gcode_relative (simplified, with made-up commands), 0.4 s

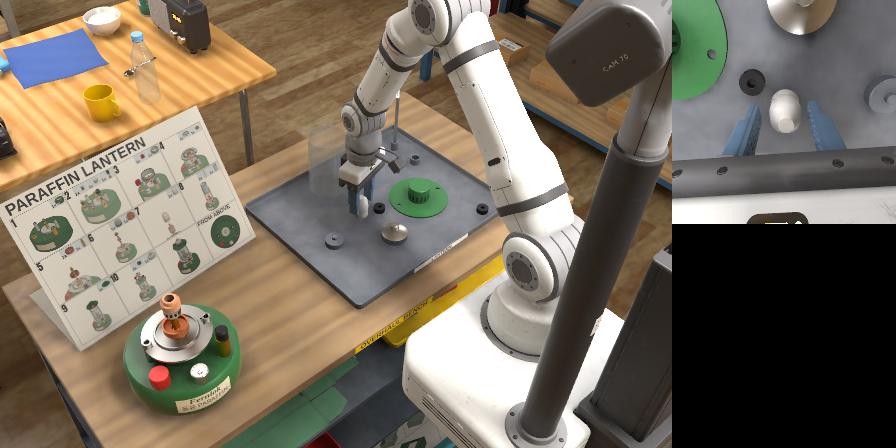R 541 -40 38, -1 0 -100, -31 95 0, 47. Base. Camera -321 721 1074, 56 -45 -69, -63 -78 0

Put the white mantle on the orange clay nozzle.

G91 G1 X-0.6 Y-0.7 Z-15.8
